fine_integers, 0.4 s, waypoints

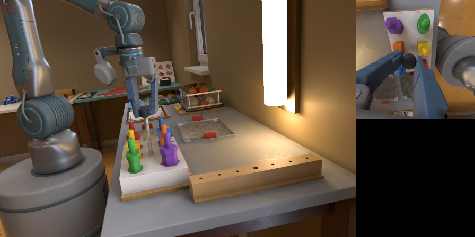R 299 -198 181, -2 2 -100, -87 49 2, 30. Base. Camera 197 -886 336, 28 92 -26, 94 -32 -11
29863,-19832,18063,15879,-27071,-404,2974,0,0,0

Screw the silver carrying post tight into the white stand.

30886,-19098,18040,2749,-31435,-266,117,-5,-48,4
